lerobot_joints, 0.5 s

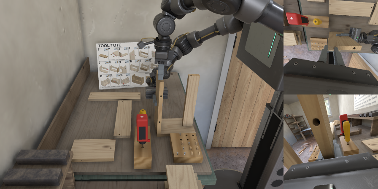R joints 54 31 -92 77 2 44 -125, 530 -21 175, 0 100 0, 100 0 0, 18. L joints 117 0 -115 86 -66 29 -16, 534 24 340, 0 -1 -100, -21 -98 1, 20. Torso joints 837. Base. Camera 663 853 741, -5 -86 -51, -100 6 1
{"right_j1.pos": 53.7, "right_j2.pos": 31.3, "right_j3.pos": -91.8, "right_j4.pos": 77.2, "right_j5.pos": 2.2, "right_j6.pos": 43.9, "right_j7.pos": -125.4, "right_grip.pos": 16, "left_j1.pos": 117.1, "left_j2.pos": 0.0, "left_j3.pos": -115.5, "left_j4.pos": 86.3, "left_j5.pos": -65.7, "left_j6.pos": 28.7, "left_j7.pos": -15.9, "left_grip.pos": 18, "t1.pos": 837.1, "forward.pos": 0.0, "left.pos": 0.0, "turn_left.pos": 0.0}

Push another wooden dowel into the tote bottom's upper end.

{"right_j1.pos": 53.7, "right_j2.pos": 31.3, "right_j3.pos": -91.6, "right_j4.pos": 77.3, "right_j5.pos": 2.0, "right_j6.pos": 43.9, "right_j7.pos": -124.7, "right_grip.pos": 0, "left_j1.pos": 116.3, "left_j2.pos": -0.4, "left_j3.pos": -115.9, "left_j4.pos": 86.0, "left_j5.pos": -65.7, "left_j6.pos": 28.2, "left_j7.pos": -16.0, "left_grip.pos": 18, "t1.pos": 835.9, "forward.pos": 0.0, "left.pos": 0.0, "turn_left.pos": 0.0}
